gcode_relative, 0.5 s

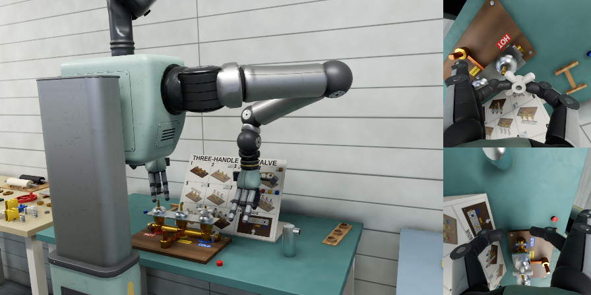R 316 -256 137, 1 0 -100, -100 0 -1, 39, tips 0 -29 129, 23 100 131, 0 27 131, -23 103 129. L 336 134 155, -1 -2 -100, 71 70 -3, 17, tips 0 21 129, 23 -87 141, 0 -14 130, -23 -86 142. Base. Camera -732 -697 545, 88 45 -17, 45 -89 -4

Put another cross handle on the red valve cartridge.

T1 G91 G1 X-0.1 Y-0.4 Z-0.1 A0.0 B0.0 C0.0 S38.7
T2 G91 G1 X-22.0 Y-17.0 Z-8.1 A0.0 B0.0 C0.0 S1.6
